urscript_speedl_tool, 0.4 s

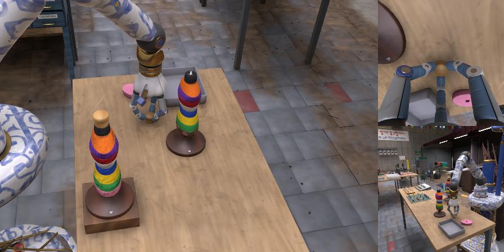R -67 785 917, -1 100 0, -75 -1 66, 23, tips 0 -19 145, 17 9 146, -16 9 145. Base. Camera 1610, 4 67 74, 100 -6 0

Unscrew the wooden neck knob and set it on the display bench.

speedl(in_tool([0.000, 0.000, 0.000, 0.00, 0.00, 0.02]), a=5)
rq_move(205)
set_thumb([0.000, -0.036, 0.013])
set_index([0.046, 0.024, 0.023])
set_middle([-0.039, 0.024, 0.019])
set_base([0.000, 0.000, 0.000])
